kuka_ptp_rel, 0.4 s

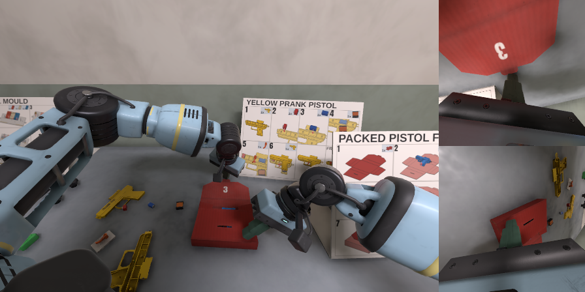R joints 117 16 -87 93 -70 66 -135, 443 87 844, -30 51 -81, -35 73 59, 0. L joints -40 145 61 92 83 -68 54, 625 241 817, 29 15 -95, 5 98 17, 0. Torso joints 308. Base. Camera 221 44 1230, 74 41 -53, 49 -87 0

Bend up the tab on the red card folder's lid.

R: GRIP(0.1)
L: PTP_REL {A1 0.68, A2 -0.10, A3 0.11, A4 0.54, A5 0.41, A6 -0.50, A7 0.15}
L: GRIP(0.5)
